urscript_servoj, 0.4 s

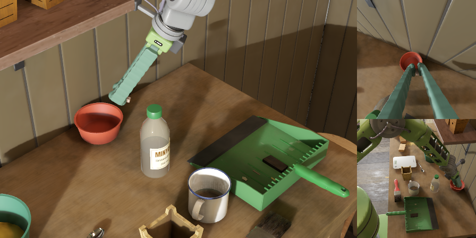R joints 81 48 93 -139 -13 -61, 230 -747 117, 21 -46 -86, -86 -51 6, 9. Torso joints 115. Camera 937 113 933, -56 -54 -63, -70 71 1
servoj([1.4196, 0.8412, 1.6230, -2.4285, -0.2208, -1.0680])
rq_move(239)
set_torso([0.115])

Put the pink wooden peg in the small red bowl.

servoj([1.4345, 0.9609, 1.4363, -2.2698, -0.3828, -1.3408])
rq_move(255)
